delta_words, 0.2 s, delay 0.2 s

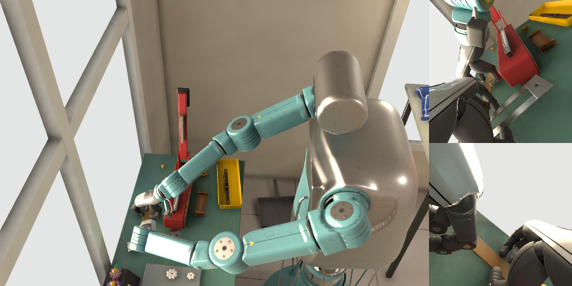R -236 1323 969, -3 100 1, -97 -3 23, 11, tips 17 27 107, 18 63 109, 6 44 74. L -199 1306 848, 7 100 4, 23 2 -97, 18, tips 18 -24 106, 17 -69 108, 6 -45 63. Base. Camera 2119, 0 70 71, 100 0 0

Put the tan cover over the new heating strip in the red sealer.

R right 1 down 1 close 2t500501499i500499498m500500495 L right 0 tipaway 0 close 15t500494498i501509497m500500500 B500500500
